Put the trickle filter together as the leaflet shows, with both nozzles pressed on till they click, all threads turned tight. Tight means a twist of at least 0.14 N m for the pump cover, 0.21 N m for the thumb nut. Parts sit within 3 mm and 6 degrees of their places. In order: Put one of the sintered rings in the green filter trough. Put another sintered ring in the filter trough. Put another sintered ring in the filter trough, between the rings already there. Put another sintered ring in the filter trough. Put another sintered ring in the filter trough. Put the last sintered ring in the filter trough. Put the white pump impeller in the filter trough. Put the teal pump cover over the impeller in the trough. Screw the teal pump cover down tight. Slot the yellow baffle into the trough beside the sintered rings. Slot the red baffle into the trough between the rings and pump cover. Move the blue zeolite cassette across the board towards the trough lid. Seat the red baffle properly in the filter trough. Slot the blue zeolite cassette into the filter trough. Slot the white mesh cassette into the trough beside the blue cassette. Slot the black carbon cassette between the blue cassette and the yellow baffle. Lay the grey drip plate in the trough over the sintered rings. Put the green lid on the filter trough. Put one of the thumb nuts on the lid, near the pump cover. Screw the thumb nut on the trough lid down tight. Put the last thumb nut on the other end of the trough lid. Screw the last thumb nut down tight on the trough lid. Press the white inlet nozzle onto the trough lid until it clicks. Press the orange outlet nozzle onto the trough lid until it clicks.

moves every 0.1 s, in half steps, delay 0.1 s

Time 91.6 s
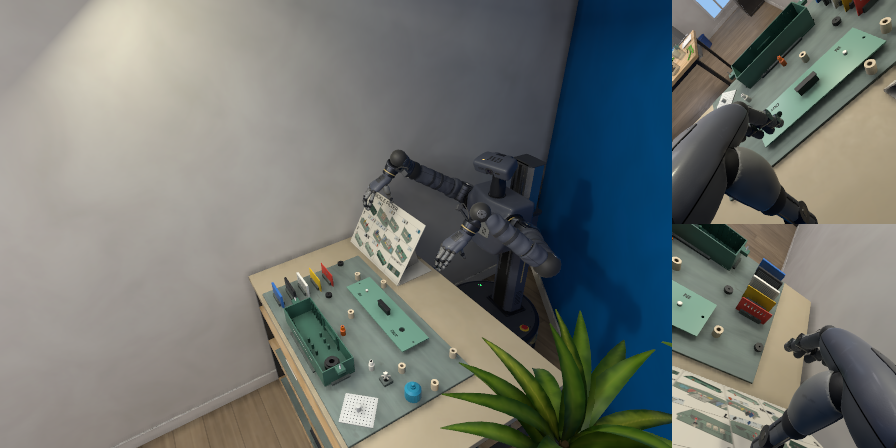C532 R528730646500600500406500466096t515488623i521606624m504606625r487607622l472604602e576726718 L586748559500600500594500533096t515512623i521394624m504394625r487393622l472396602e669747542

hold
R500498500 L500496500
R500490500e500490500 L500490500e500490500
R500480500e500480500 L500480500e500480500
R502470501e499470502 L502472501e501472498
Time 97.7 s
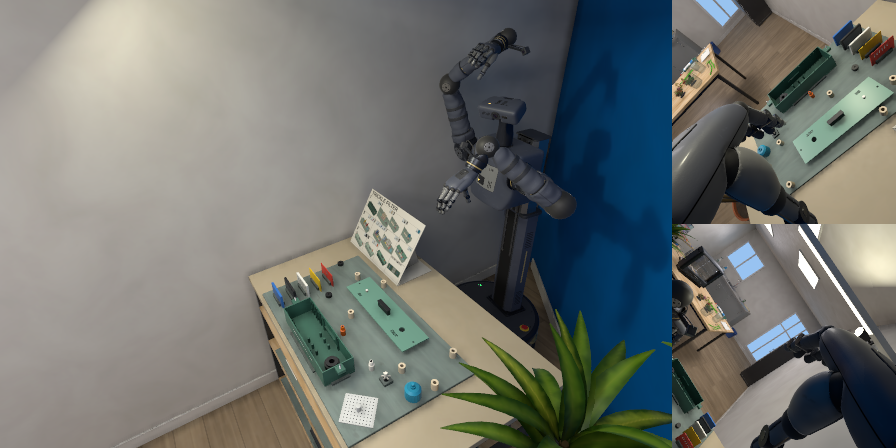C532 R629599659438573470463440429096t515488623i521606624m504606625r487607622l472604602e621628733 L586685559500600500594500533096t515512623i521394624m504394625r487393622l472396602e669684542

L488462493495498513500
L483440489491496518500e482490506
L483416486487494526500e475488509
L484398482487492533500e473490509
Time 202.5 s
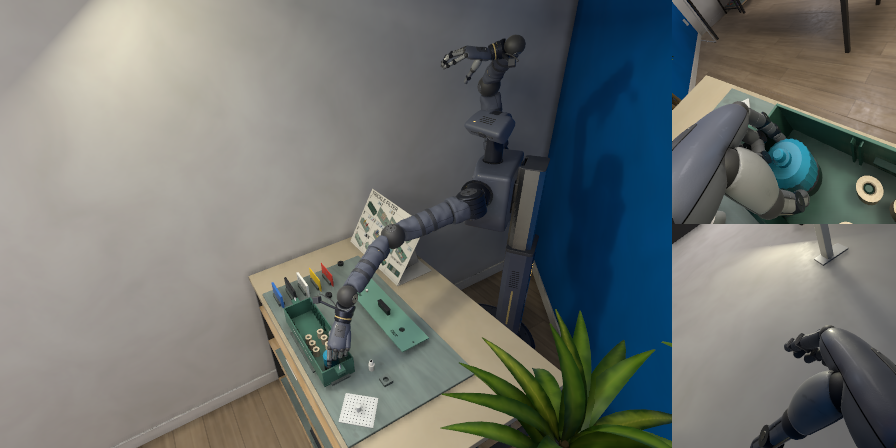C532 R607599657438573529422440484096t515488623i521606624m504606625r487607622l472604602e659628710 L468786487475597502507500600039t515491624i515417625m506457571r490460563l479460556e534724571

L503500502498452511500t500496500i500505500
L503500499499488502500t500501500i500501500
L499498497501526494500t500494499i500506499r500500499l501500499
L497498498503556488500t500487498i501513498m500500497r500500497l501500497e490468497
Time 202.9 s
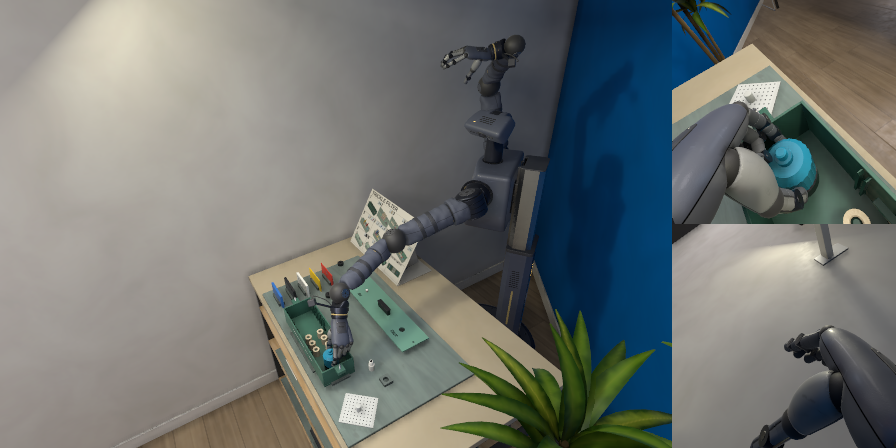C532 R607599657438573529422440484096t515488623i521606624m504606625r487607622l472604602e659628711 L469786487470595493478500598034t516488625i515421625m506457574r490460566l478461560e534728572

L496498495501574482500t501482497i502517497
L495498497498582480500t501483498m500500497r500500497l501500497
L497498498495584481500t501482498i502518497m500500497r500500497l501500497
L496498500490586482500m500500497r500500497
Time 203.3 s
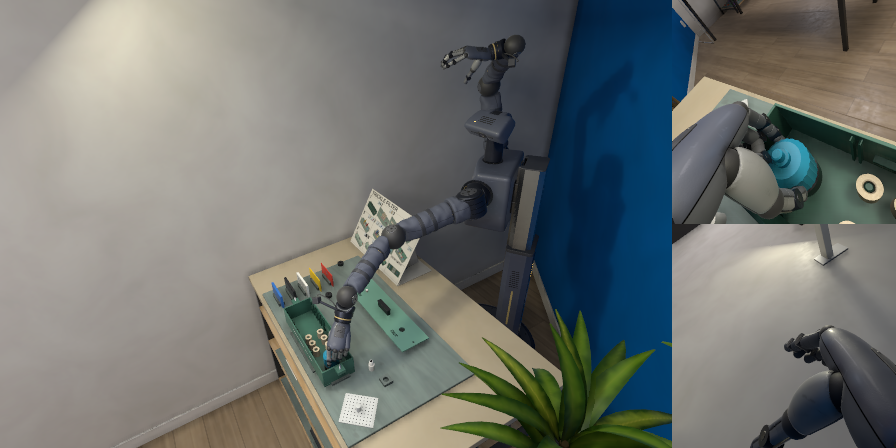C532 R607599657438573529422440484096t515488623i521606624m504606625r487607622l472604602e659628711 L468786487482598507531499595032t515486624i515423625m506457571r490460563l479461556e534720566

L496498500487590483500m500500497r500500497l500500498e517470449
L496498502486586485500t500488499i501512499m500500499r500500499
L497498501487570490500t500497500i500503500m500500501r500500501l500500501
L498498503490548494500t499501500i500499500m500500502
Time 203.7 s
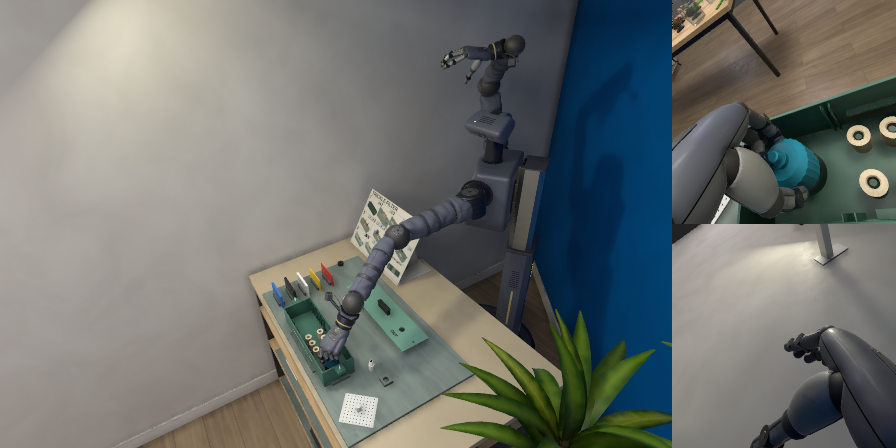C532 R607599657438573529422440484096t515488623i521606624m504606625r487607622l472604602e659628711 L468786487497600505576499565032t516487624i515423625m506457568r491460560l479461554e537716558

L498500503493524496500t498502500i500497500
Lt498503500i500496500
hold
L497502505
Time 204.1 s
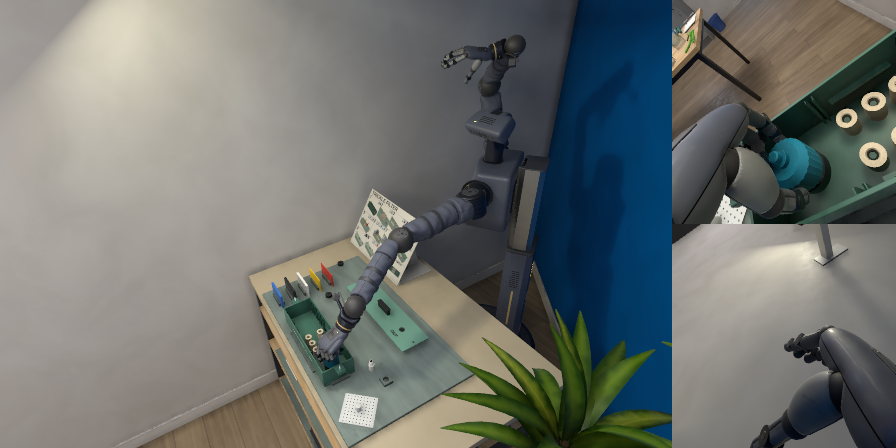C532 R607599657438573529422440484096t515488623i521606624m504606625r487607622l472604602e659628711 L468786487500600500589500547037t516490625i515419625m506457569r491460561l479461555e539716554

L497502505500496500500
L497500505503480502500
L496500507509458505500
L499502506513434510500m500500502e480500544
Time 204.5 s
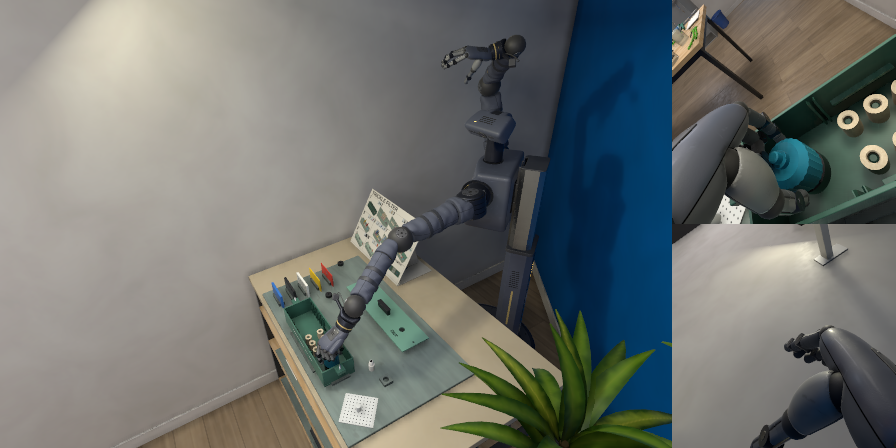C532 R607599657438573529422440484096t515488623i521606624m504606625r487607622l472604602e659628711 L468786487499600502586500551038t516491625i515418625m506457569r491460561l479461555e538716556

L502502504513416513500
L506502501511412516500
L506502501507414519500
L504500500505416519500
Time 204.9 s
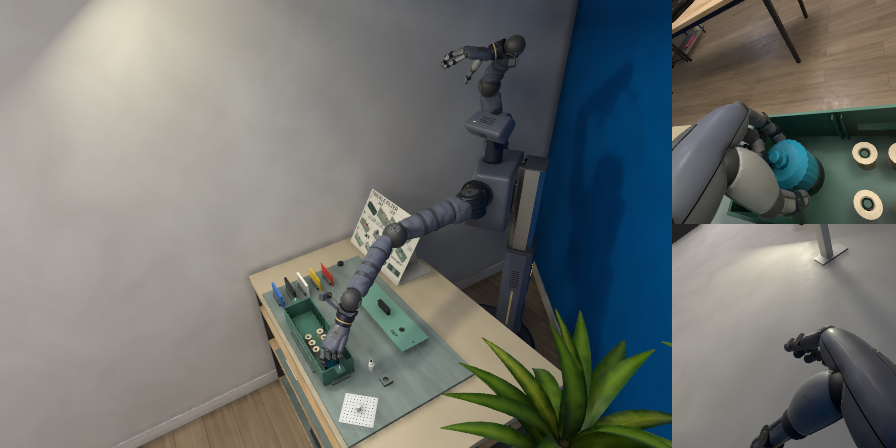C532 R607599657438573529422440484096t515488623i521606624m504606625r487607622l472604602e659628710 L468786488484598507540500592039t515491625i515418625m506457571r491460561l479461555e534720568

L505500503502418520500i500499500m500500501r500500502l500500502
L505500503499424518500t499496500i500505500m500500504r499500505l500500505
L502500504498438515500l500500504e506522501
L502502501499464509500t500496500i500505500
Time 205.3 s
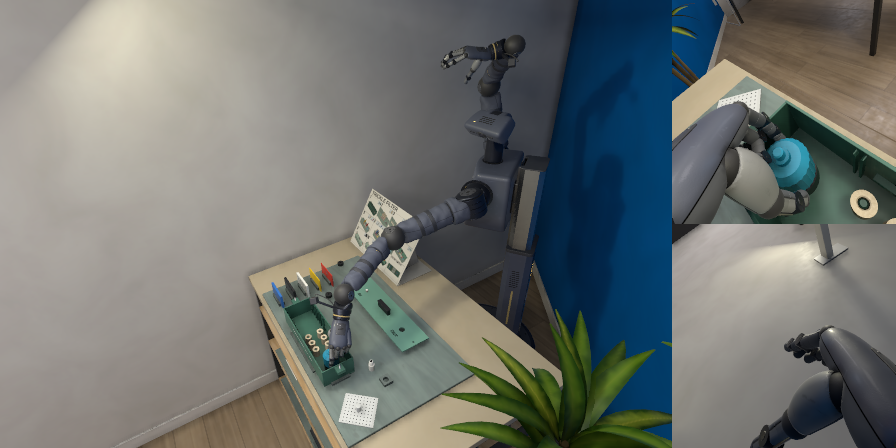C532 R607599657438573529422440484096t515488623i521606624m504606625r487607622l472604602e659628710 L468786488471596497490500599038t515490625i515418625m506457572r490460563l479461557e534727573

L501500498500502500500t500496500i500499500
L499498497501536491500t500501500i500501500
L497498498502562485500t500495499i501506499m500500499r500500499
L498498496501576482500t500489498i501514498m500500497r500500497l500500498
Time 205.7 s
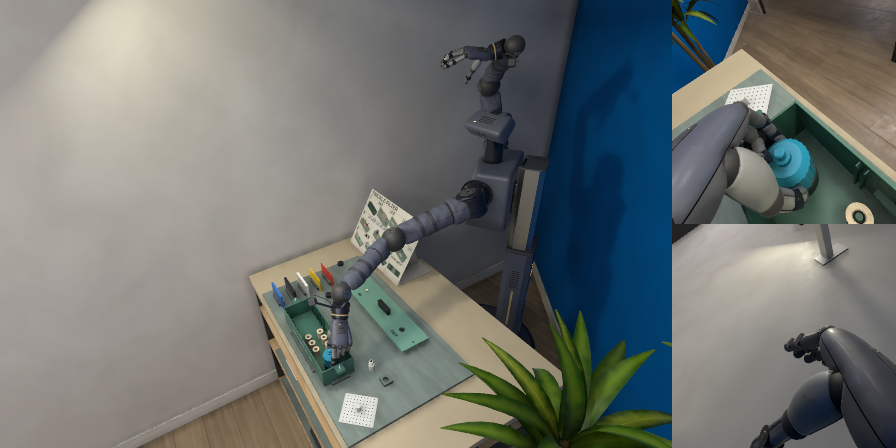C532 R607599657438573529422440484096t515488623i521606624m504606625r487607622l472604602e659628711 L468786488471595496487500599034t515487625i515420626m506457575r490460566l479461559e534727572

L497498498498582480500t501483498i502519497l501500497e500454469
L497498498494584480500t500484498m500500497r500500497
L496498500488586481500t500482497i502519497m500500497r500500497l501499497
L496498502485590482500m500500497e516472447
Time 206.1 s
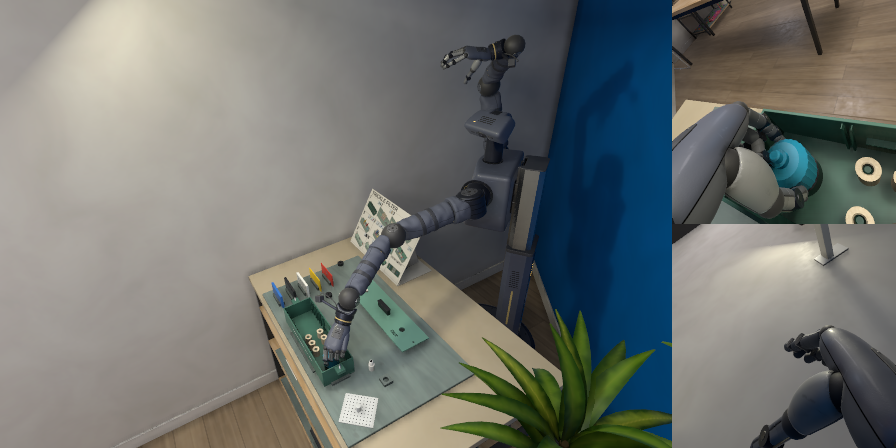C532 R607599657438573529422440484096t515488623i521606624m504606625r487607622l472604602e659628711 L468786487486599507543499590032t516486624i515422625m506457571r490460563l479461557e534719566

L496498502486582485500t500491499i501509499m500500499r500500499l500500499
L496498502489566491500t499500500i499500500m500500501r500500502l500501501
L499498502493532496500t498501500i499498500r500500502
L501498503500492500500t498502500i500497500l500500502
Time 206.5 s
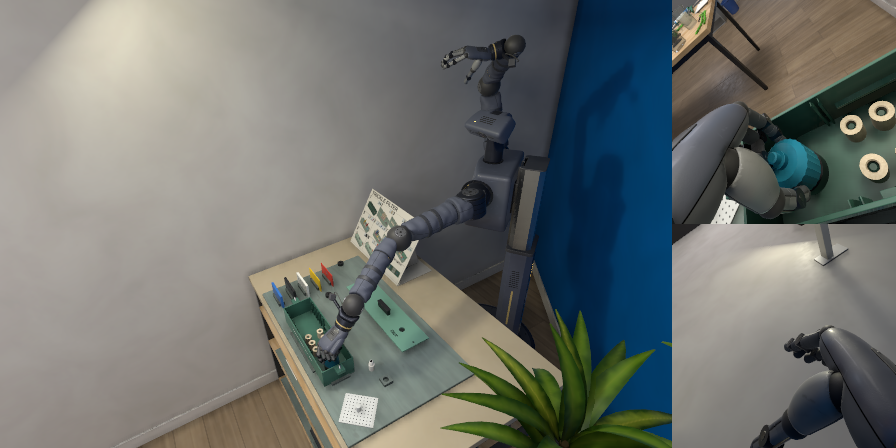C532 R607599657438573529422440484096t515488623i521606624m504606625r487607622l472604602e659628711 L467786487499600502587500550034t518489624i515422625m506457570r490460562l479461556e538715555

L501500503509454505500t498502500i500496500
L502500501513426513500t499502500
L504500500512414514500t499501500
L506500501509414517500m500501500l501500500
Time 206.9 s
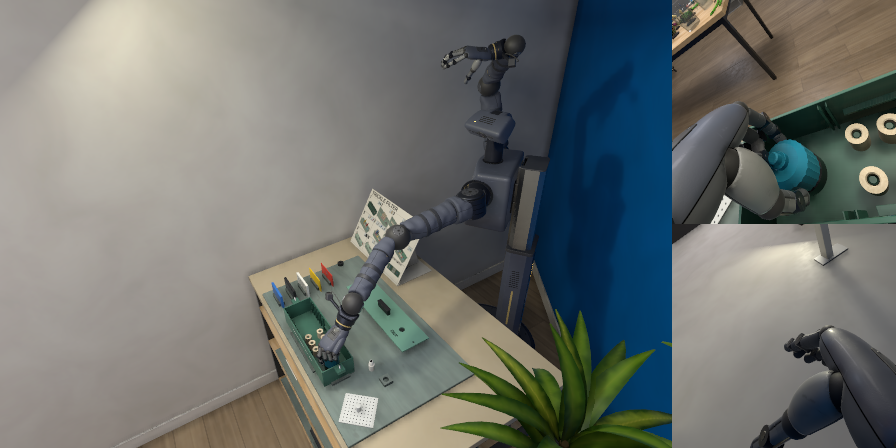C532 R607599657438573529422440484096t515488623i521606624m504606625r487607622l472604602e659628711 L467786487494600507569499573038t516490624i515418625m506456571r490460563l478461557e536716560

L507500500507416519500e490530548
L506500501505418519500m500500501
L504500500500418519500t500499500i500501500m500500503r500500503l500500503
L502502504499428518500t500495500i500505500
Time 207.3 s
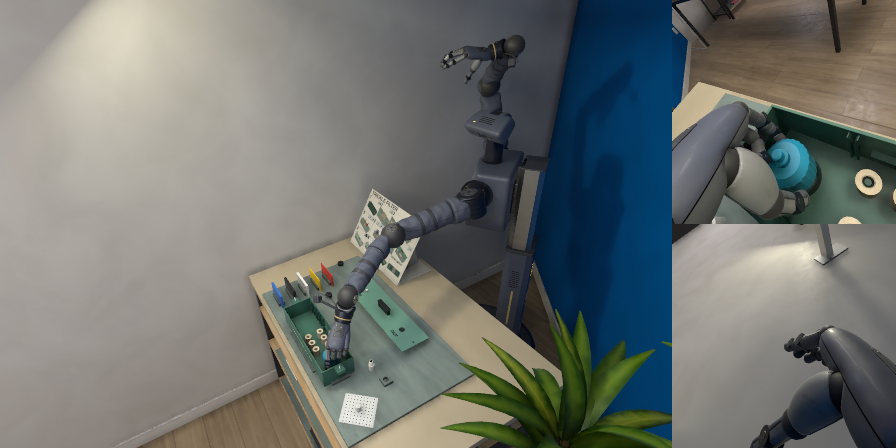C532 R607599657438573529422440484096t515488623i521606624m504606625r487607622l472604602e659628710 L468786488477597504514499599039t515491624i515418625m506457571r490460563l479461557e533722570

L502502504498442515500l500500502
L502500501499474506500t500495500i500505500
L501500498502512497500t500496500i500499500e500488500
L499498497502546489500t500496500i500505500
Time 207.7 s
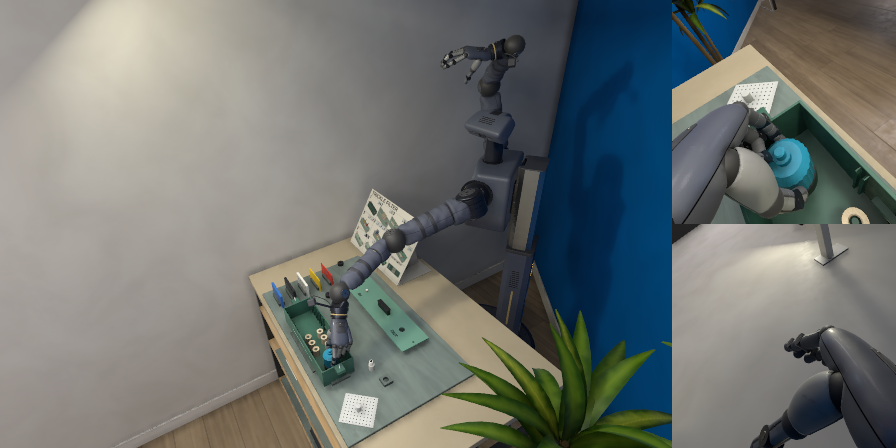C532 R607599657438573529422440484096t515488623i521606624m504606625r487607622l472604602e659628710 L468786488469595492475500597034t515487624i515421625m506457574r490460566l479461560e535729572

L498498496500568484500t499489499i501511499m500500497r500500497l500500498
L496498495500578481500t500483497i502518497l501500497
L495498497496582479500m500500497r500500497e502454462
L497498498493584481500t500481497i502518497m500500497r500500497l501499497
